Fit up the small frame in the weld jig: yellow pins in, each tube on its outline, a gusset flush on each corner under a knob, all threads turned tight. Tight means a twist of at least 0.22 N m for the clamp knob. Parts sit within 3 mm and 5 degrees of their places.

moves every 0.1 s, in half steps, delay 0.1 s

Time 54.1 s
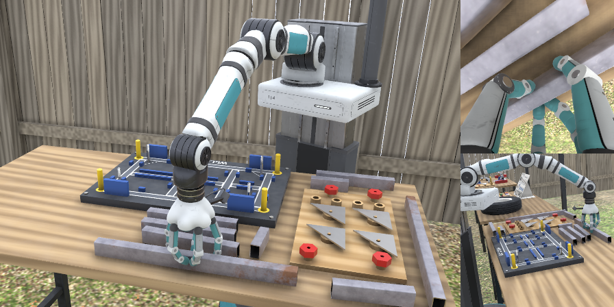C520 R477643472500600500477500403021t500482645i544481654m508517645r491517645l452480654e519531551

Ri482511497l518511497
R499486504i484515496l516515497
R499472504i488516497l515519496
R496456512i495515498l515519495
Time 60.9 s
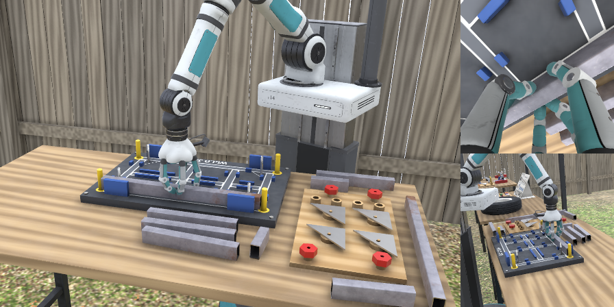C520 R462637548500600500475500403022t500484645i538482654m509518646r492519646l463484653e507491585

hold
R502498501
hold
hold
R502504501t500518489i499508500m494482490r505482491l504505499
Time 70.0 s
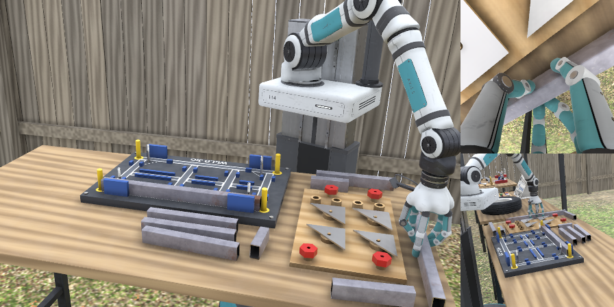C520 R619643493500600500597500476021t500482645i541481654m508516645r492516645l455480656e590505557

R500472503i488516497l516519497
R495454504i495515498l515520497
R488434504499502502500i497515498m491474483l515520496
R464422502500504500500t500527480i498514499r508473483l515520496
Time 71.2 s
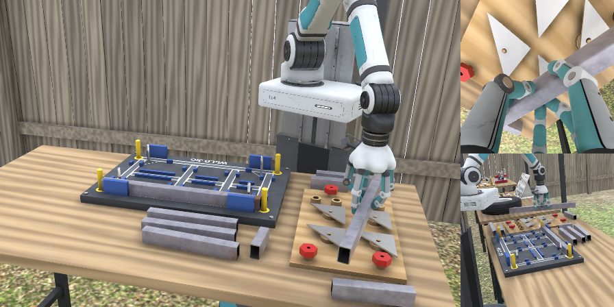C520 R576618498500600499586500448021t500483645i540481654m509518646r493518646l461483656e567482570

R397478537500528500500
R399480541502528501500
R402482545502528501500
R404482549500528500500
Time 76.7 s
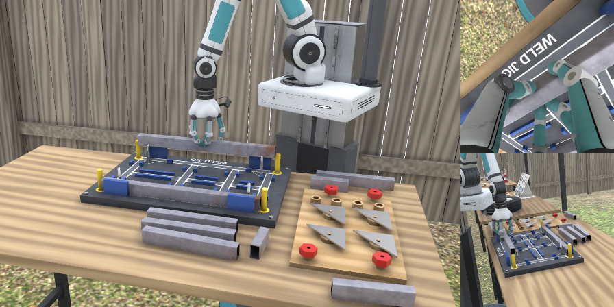C520 R479624614500600499474499403021t500483645i540481654m509518646r493518646l461483656e521469622

R502504501
R502506501
R502506501
R502504501
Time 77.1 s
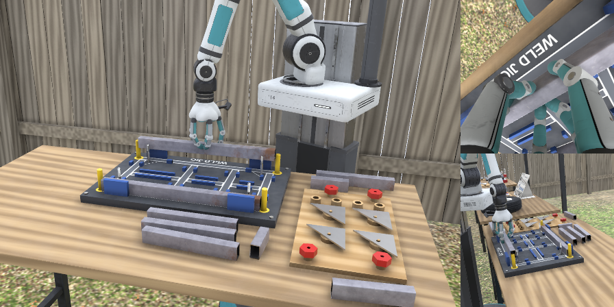C520 R479626614500600499474499403021t500483645i540481654m509518646r493518646l461483656e518470621

R502504501
R502504501
R500504503
R500504503
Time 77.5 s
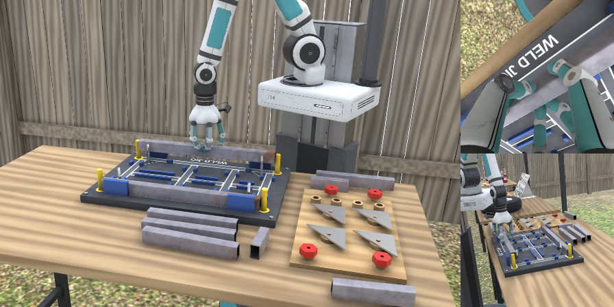C520 R479629614500600499474499403021t500483645i540481654m509518646r493518646l461483656e516471621

R503506502
R503506502
R502504501
R500504503
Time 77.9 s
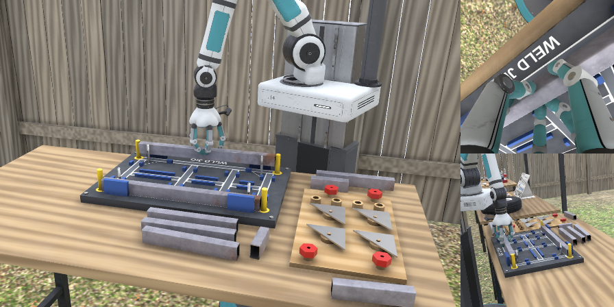C520 R479631614500600499474499403021t500483645i540481654m509518646r493518646l461483656e513473620

R500506503
R502506501
R502504501
R502504501
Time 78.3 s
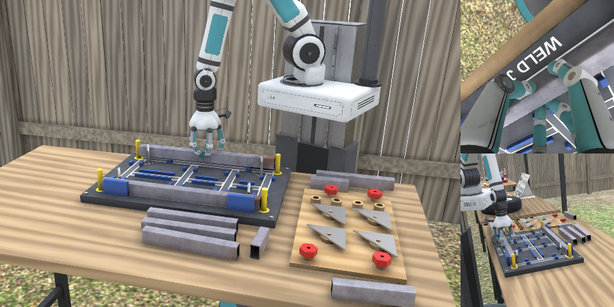C520 R479634614500600499474499403021t500483645i540481654m509518646r493518646l461483656e511475620

R502504501
R502504501
R502506501
R502506501
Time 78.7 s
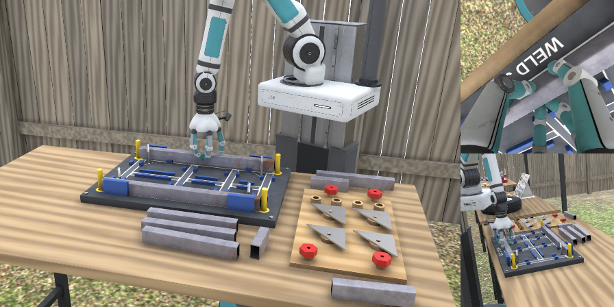C520 R479636614500600499474499403021t500483645i540481654m509518646r493518646l461483656e508476620

R502504501
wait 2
R502504501t500518488i497505500m492483490r508483490l505507499
Rt500505498i500502500m498495498r501495498l502503500
R503504500t500499500i500501500m501500500r499500500l500501500
Ri500501500m501500500r499500500l500501500
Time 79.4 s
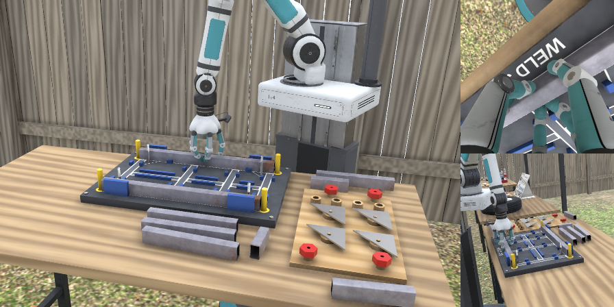C520 R479637615500600499474499403023t500482645i540480654m508519646r493519646l461483656e507477620

Rt500499500m501500500r499500500
Rm501500500r499500500
R502500501t500495500i526495499m504502500r495502500l472494498
R502496501t500489501i554487489m508504500r491505500l442486486
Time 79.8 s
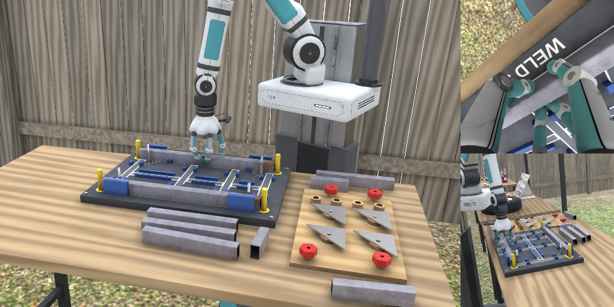C520 R479638614500600499474499403027t500481645i541480654m509520646r492521646l460482656e507477620

R502484501t500491501i561486481m509504500r490505500l436484477
R500468500i541491483m505502500r494502500l457488479
R501444498i525494484l482495488
R501430488
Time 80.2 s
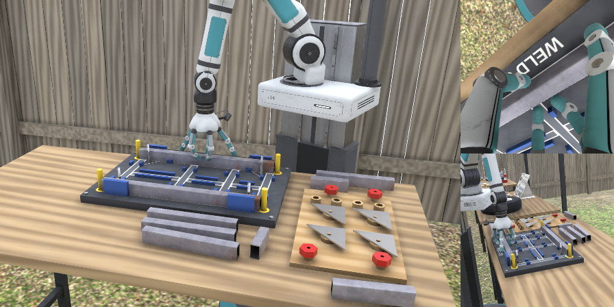C520 R479633614500600499474499403043t500471646i601467639m518524646r483525646l399467639e514473621

R499438453i509497493l488496490
R497456412
R494472391l492497493
R493484385i501500499
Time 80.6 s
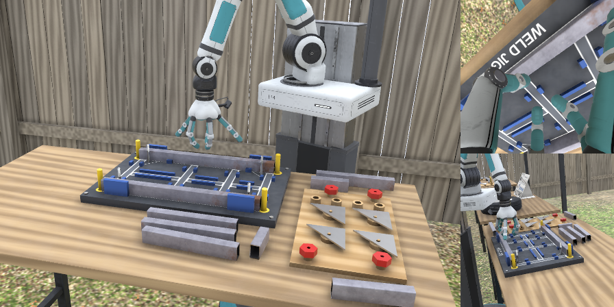C520 R478621601500600500474499403043t500471646i612463630m518524646r482524646l390464631e524468615

R496492384498498499500
R496496384l499500499
R495500386
R493502385
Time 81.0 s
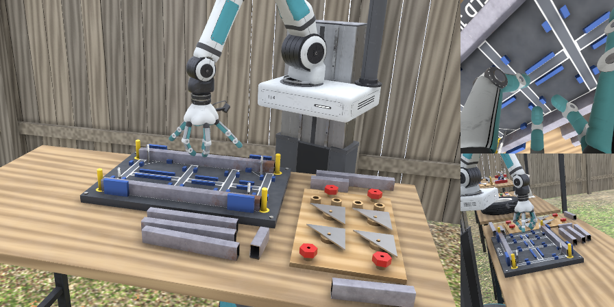C520 R477619575500600500475500403043t500471646i613464629m518524646r482524646l388463630e523471604

R495506386l498500498
R495508386500498500500
R495512386
R496516389l497499497
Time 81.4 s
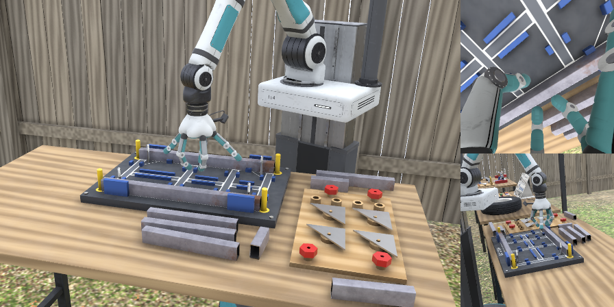C520 R475621549500600501475501403043t500471646i613464629m518524646r482524646l389464631e520478590

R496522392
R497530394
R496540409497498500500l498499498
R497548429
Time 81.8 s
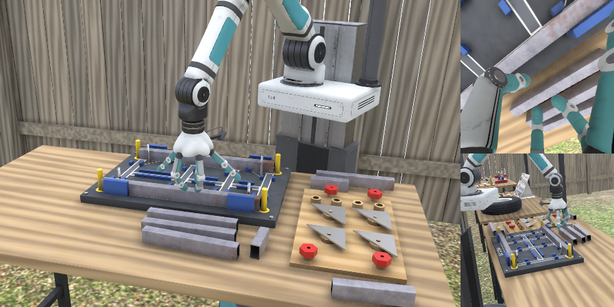C520 R474627525500600501476501403043t500471646i613464629m518524646r482524646l388464630e517490576

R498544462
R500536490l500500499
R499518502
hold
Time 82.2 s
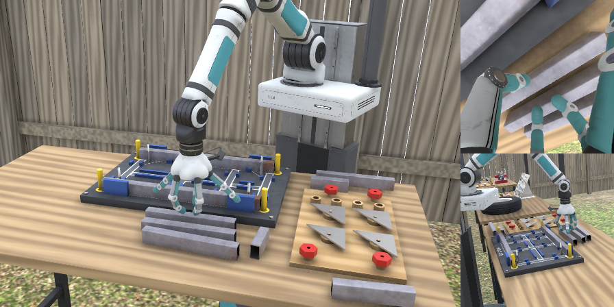C520 R474636518500600500476500403043t500471646i613464629m518524646r482524646l388464630e515497571

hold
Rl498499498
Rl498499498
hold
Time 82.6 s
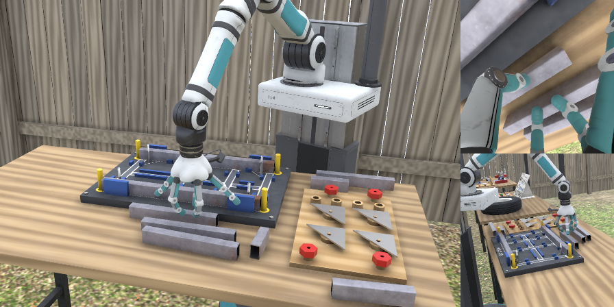C520 R474636517500600500476500403043t500471646i613464629m518524646r482524646l391465633e515497571

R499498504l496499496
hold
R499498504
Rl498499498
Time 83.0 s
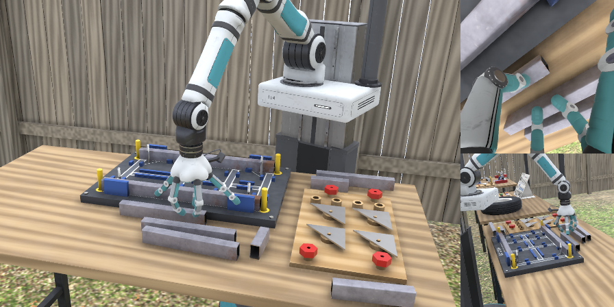C520 R474636518500600500476500403043t500471646i613464629m518524646r482524646l391465633e515496571

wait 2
R484492508t500496500m502503500r498503500l496499496
R467486518
R446480531
R432478537
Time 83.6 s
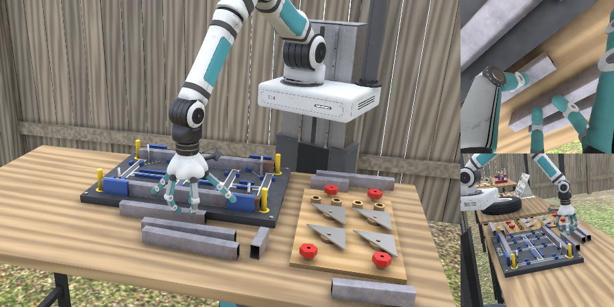C520 R469634520500600500476500403049t500468646i613464629m519526646r481526646l391465633e512496574

R425484540500502500500t500499500
R430496536
R455512525
R483520510
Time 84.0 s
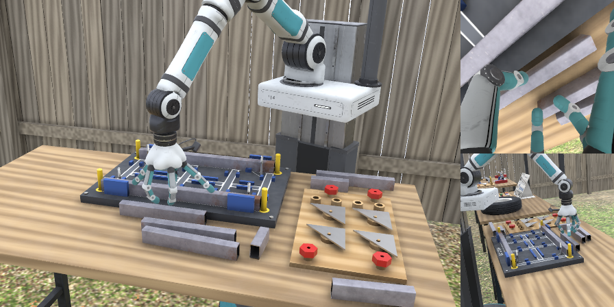C520 R454632528500600499475500403051t500466646i613464629m520527646r480527646l391465633e506498578

R498514503
R500504503
hold
hold
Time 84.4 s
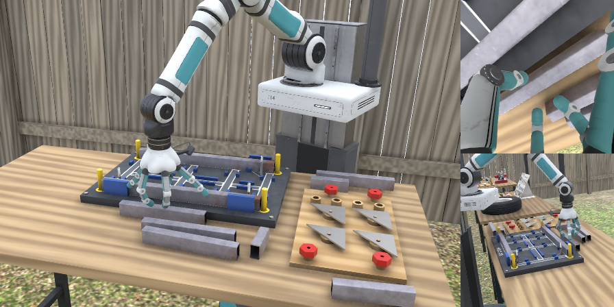C520 R453635529500600500475500403051t500466646i613464629m520527646r480527646l391465633e505500578

R500512500t500501500m499499500r500499500
R500524500t500504500m497497500r502497500
R502530501
R502526501t500504500m497496500r503497500
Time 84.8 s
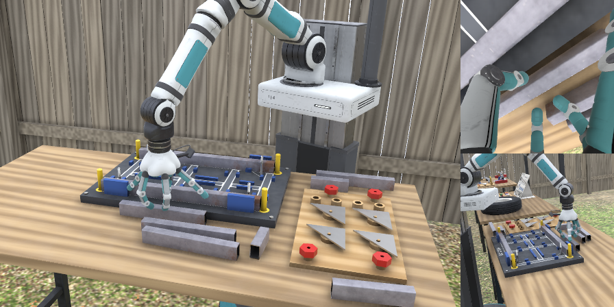C520 R453639528500600500475500403047t500469646i613464629m518525646r481526646l391465633e504503576

R502514501t500504500m497496500r503497500
Rt500504500m498496500r502497500
R500498503t500504500m497496500r502497500
Rt500504500m497496500r502496500
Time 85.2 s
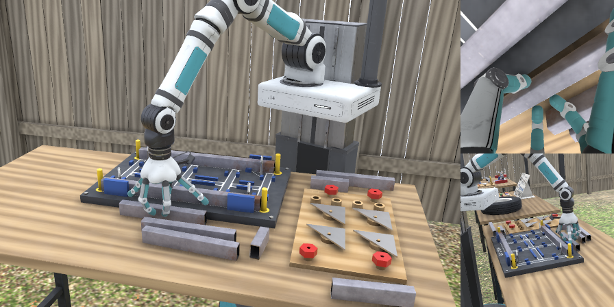C520 R453642528500600500475500403037t500474646i613464629m515521646r484522646l391465633e503504576

Rt500504500m497496500r502497500
Rt500504500m497496500r503497500
Rt500504500m500499500r503497500
Rt500504500r503496500
